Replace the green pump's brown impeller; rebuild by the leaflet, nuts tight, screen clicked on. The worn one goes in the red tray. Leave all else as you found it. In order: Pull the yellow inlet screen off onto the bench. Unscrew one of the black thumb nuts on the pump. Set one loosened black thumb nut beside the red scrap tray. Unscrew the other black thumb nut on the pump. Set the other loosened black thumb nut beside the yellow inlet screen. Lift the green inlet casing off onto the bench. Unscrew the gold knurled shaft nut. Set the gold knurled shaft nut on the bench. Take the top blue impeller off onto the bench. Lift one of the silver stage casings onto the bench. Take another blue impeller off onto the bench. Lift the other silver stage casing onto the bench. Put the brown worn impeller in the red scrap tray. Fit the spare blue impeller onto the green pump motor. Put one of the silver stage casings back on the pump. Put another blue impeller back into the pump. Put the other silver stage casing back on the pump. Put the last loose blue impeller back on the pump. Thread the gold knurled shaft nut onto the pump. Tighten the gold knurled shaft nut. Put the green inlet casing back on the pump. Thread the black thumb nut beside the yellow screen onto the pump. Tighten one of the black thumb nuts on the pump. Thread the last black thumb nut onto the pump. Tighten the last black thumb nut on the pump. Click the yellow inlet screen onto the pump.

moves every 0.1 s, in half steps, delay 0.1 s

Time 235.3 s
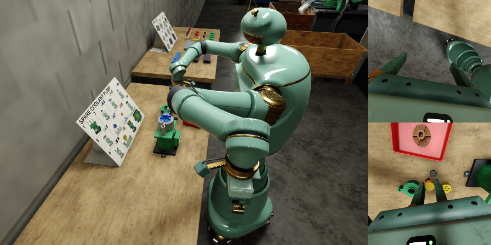C538 R492679521500600501516501401024e530615583 L527623329499600500512500599110e498587391

R488460456498404499500
R490460457498404499500
R490460457500406500500
R490460457500406500500
R491460459500406500500
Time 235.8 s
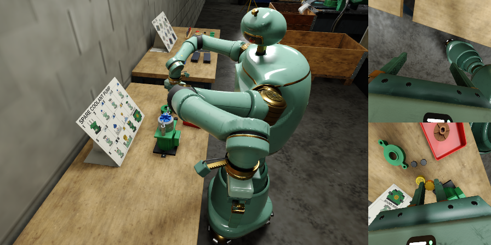C538 R489669509500600500587500452024e522604574 L528623329499600500512500599110e498587391

R491460459499406502500
R490460457499404502500
R490460457500404500500
R491462455500406500500
R490464452500406500500
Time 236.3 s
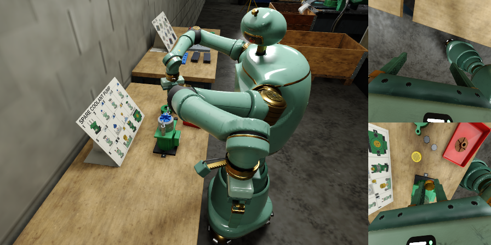C538 R486658498500600500592500539024e516593564 L528623328499600500512500599110e498587391

R488468447500406500500
R486472442500406500500
R484478435500406500500
R483486428499406502500
R483494423499410502500
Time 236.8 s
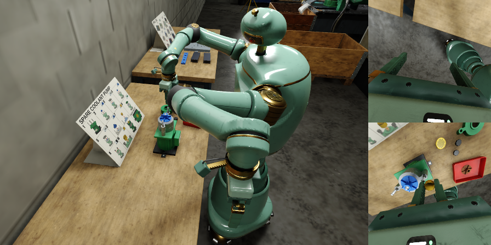C538 R482651481501600500527500596024e512586549 L528623329499600500512500599110e498587391

R483496423500418500500
R486498440500440500500
R490498461499466502500
R496500483497486501500
R500500496497496501500
